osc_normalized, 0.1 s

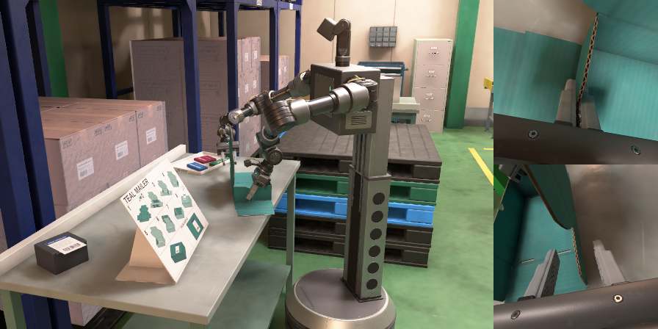R 528 -191 939, 9 86 -50, 99 -14 -6, 44. L 504 120 875, 48 -6 -87, -14 -99 0, 3. Base. Camera 915 1908 1589, -21 -93 -30, -97 22 -1

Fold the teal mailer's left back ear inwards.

[-0.016, 0.012, -0.052, -0.100, 0.008, 0.000, 0.19, 0.000, 0.000, 0.000, 0.000, 0.000, 0.000, 0.99, 0.000, 0.000, 0.000]
